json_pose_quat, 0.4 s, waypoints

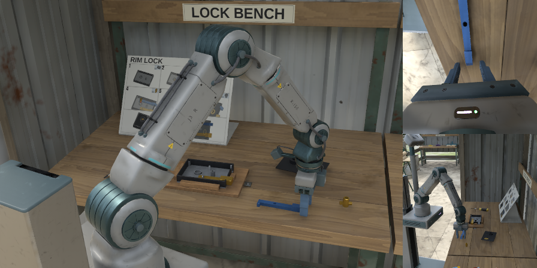R 521 -234 20, -1 0 -100, 99 13 -1, 46. Base. Camera -497 -519 754, 77 46 -44, 49 -87 -5
{"arm": {"position": [0.521, -0.234, 0.020], "rotation": [0.003, -0.658, -0.753, 0.001], "gripper": 0.046}, "base": [0.000, 0.000, 0.000]}

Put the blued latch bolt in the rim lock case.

{"arm": {"position": [0.521, -0.234, 0.019], "gripper": 0.011}, "base": [0.000, 0.000, 0.001]}
